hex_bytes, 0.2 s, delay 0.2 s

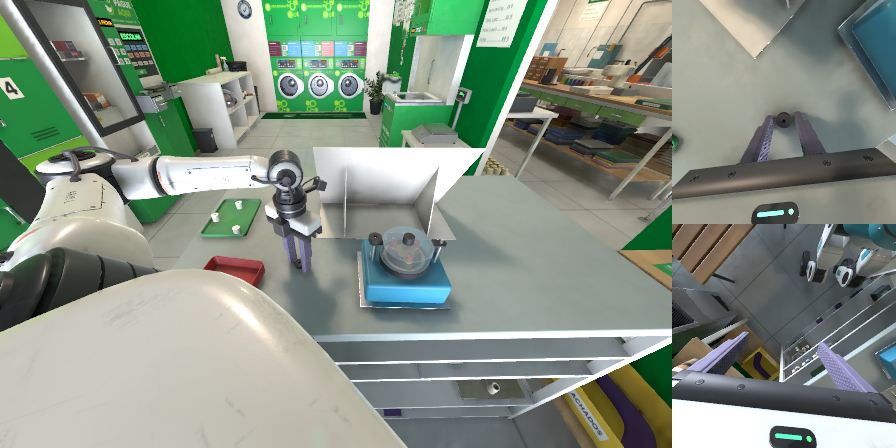R 466 185 -114, 0 100 0, -67 0 74, 128. L -96 446 395, 0 100 0, 81 0 -59, 40. Base. Head 48 39. Camera 1323, 0 63 78, 100 0 0

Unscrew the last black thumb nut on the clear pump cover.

8008008008008008000008108147708017FF872AFD800800800800800
